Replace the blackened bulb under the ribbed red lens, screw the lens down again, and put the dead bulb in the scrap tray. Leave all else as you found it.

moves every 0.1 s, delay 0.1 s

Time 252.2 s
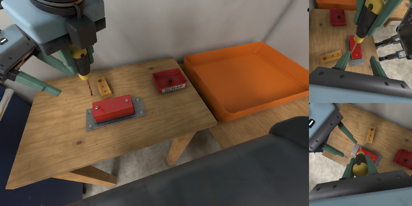C554 R463546310467592523554498584032e557497307 L448554307566574494491499400060e377525243

R509506499508489510500 L515482511500516497500
R510506499508488509500 L514483511500516497500
R510506500509488510500 L512485509499514497500
R509506499509489510500 L509488507499510498500
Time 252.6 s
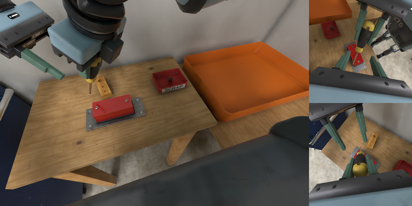C554 R467549309450582527538493592032e569502310 L454547312566571477467500405060e387524256

R508506498509490509500 L506493504500506499500
R507504499508491508500 L503496502
R505503499504495505500 L501498501500501500500
R502501500 L500499500500501500500
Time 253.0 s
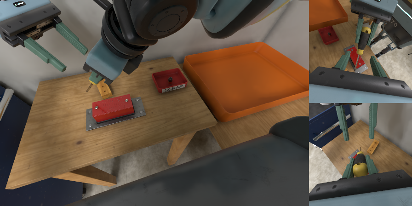C554 R470551309438573528528487595032e578507312 L456545313565571473462500408060e391523259

hold
hold
hold
hold
L509510497e499500499
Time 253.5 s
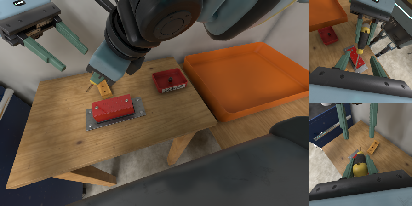C554 R470551309438573528528487595032e578507312 L456545313565571473461500408060e391523259

L518520493
L520521492
L517518493
L516517493
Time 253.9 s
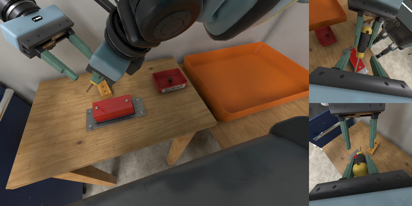C554 R470551309438573528528487595032e578507312 L462552311565571473461500408060e390526259

L514515493
L508509496
L503503499
hold
